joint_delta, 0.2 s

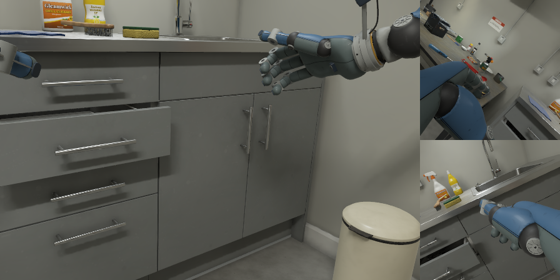R joints 124 67 24 112 -25 24 10, 744 -396 206, 48 67 -57, 85 -52 10, 0, tips 106 152 127, 41 130 168, 9 135 177, -24 126 169. L joints 126 26 8 144 -12 92 50, 621 243 285, 75 -60 -29, -64 -76 -8, 154, tips 26 17 196, 37 -167 199, 7 -168 200, -22 -169 194. Torso joints 122. Camera 111 263 324, 75 -59 -28, -61 -79 5

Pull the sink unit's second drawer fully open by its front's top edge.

R463387498491527617458500t500500500i500499499m500500500r500500500 L500500499500498500500500
